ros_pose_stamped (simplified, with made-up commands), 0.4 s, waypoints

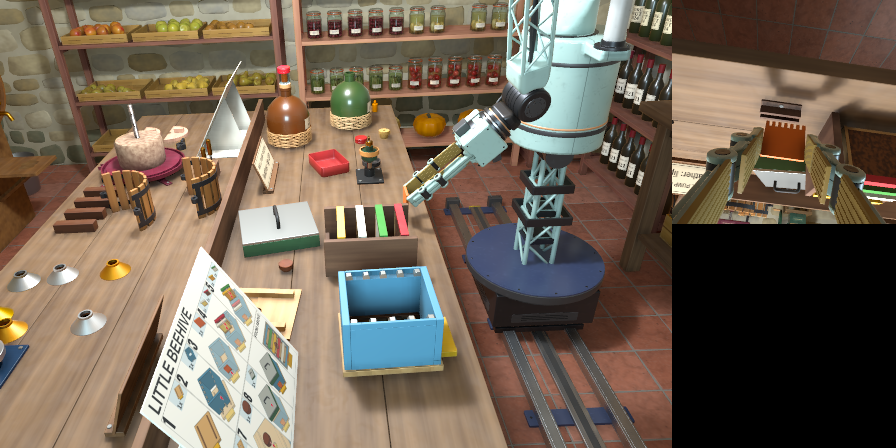R 522 440 88, 74 1 -67, -1 100 0, 55. Base. Camera 717 1648 706, 1 -86 -50, -100 1 -4
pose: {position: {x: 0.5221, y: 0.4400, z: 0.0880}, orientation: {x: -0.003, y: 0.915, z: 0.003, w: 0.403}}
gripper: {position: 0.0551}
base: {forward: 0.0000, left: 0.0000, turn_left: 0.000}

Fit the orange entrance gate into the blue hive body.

pose: {position: {x: 0.4903, y: 0.5975, z: 0.1213}, orientation: {x: -0.003, y: 0.914, z: 0.001, w: 0.405}}
gripper: {position: 0.0502}
base: {forward: 0.0001, left: 0.0002, turn_left: 0.000}
